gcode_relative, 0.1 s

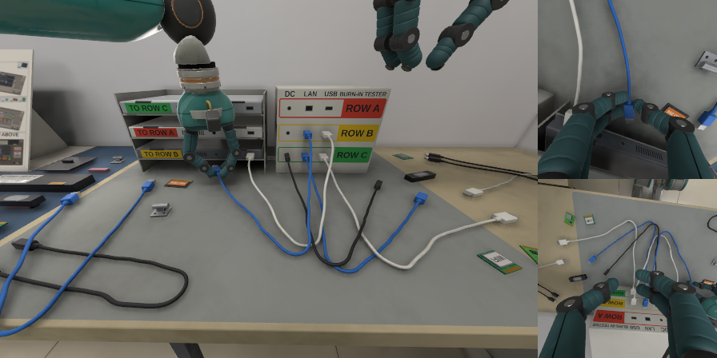R 416 -156 223, 9 1 -100, -15 99 -1, 23, tips 0 -21 145, 12 19 147, -12 19 147. L 524 103 39, 11 -2 -99, -35 94 -5, 7, tips 0 16 145, 12 -6 146, -12 -11 146. Base. Head 0 29. Camera 194 0 196, 88 0 -48, 0 -100 0

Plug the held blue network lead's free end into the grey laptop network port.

T1 G91 G1 X0.0 Y0.0 Z0.0 A0.0 B0.0 C0.0 S22.6
T2 G91 G1 X-3.4 Y-4.3 Z7.0 A-0.7 B0.0 C-5.2 S0.0
